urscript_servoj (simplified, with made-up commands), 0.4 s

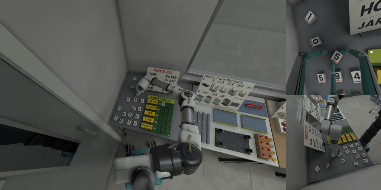R joints 68 26 -88 69 -113 57 19, 656 -29 21, 28 16 -95, -83 -46 -33, 45, tips 0 -28 199, 26 15 200, -25 14 200. Torso joints 449. Base. Camera 45 -14 1155, 45 -5 -89, -12 -99 0
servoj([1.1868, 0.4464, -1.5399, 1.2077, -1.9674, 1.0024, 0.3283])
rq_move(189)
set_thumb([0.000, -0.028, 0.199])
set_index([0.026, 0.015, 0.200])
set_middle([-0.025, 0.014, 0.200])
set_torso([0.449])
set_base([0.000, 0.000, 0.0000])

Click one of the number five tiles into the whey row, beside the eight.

servoj([1.2188, 0.4931, -1.5306, 1.2786, -1.9397, 1.0382, 0.3013])
rq_move(194)
set_thumb([0.000, -0.028, 0.200])
set_index([0.024, 0.014, 0.200])
set_base([0.000, 0.000, 0.0003])
